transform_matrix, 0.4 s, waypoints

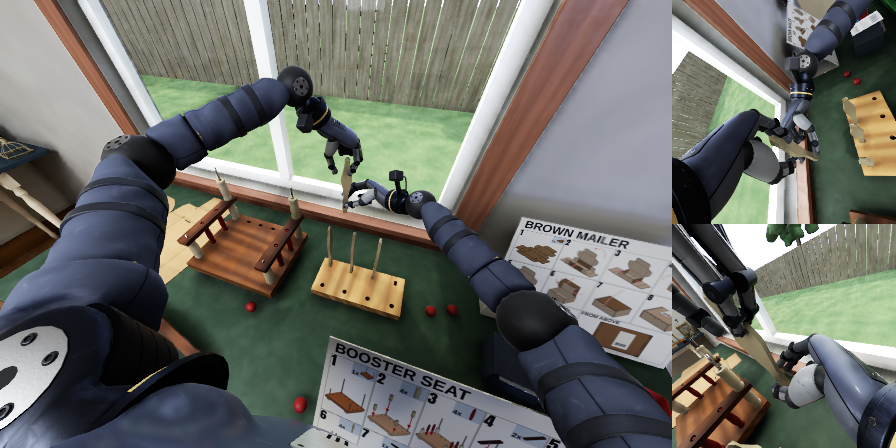R 632 226 233, -32 81 -49, 91 41 7, 26, tips 15 26 124, 23 67 125, 6 67 125, -10 41 66, -21 39 60. L 613 238 346, 6 6 -100, -49 87 2, 23, tips 15 -28 124, 24 -66 126, 7 -66 125, -10 -40 66, -22 -39 60. Base. Head 24 46. Camera 124 34 680, 64 29 -71, 41 -91 0
right matrix: -0.259 0.911 -0.321 0.632 0.427 0.406 0.808 0.226 0.866 0.072 -0.494 0.233; gripper: 0.026; thumb: 0.015 0.026 0.124; index: 0.023 0.067 0.125; middle: 0.006 0.067 0.125; ring: -0.010 0.041 0.066; little: -0.021 0.039 0.060
left matrix: -0.870 -0.491 0.056 0.613 -0.488 0.871 0.056 0.238 -0.076 0.021 -0.997 0.346; gripper: 0.023; thumb: 0.015 -0.028 0.124; index: 0.024 -0.066 0.126; middle: 0.007 -0.066 0.125; ring: -0.010 -0.040 0.066; little: -0.022 -0.039 0.060
base: 0.000 0.000 0.000
head: 0.426 0.796

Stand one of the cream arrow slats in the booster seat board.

right matrix: -0.259 0.911 -0.320 0.632 0.427 0.405 0.808 0.226 0.866 0.072 -0.494 0.233; gripper: 0.012; thumb: 0.015 0.035 0.124; index: 0.023 0.060 0.125; middle: 0.006 0.061 0.125; little: -0.021 0.039 0.059
left matrix: -0.870 -0.491 0.057 0.613 -0.488 0.871 0.056 0.237 -0.077 0.021 -0.997 0.346; index: 0.023 -0.066 0.125; middle: 0.007 -0.065 0.125; little: -0.021 -0.039 0.059
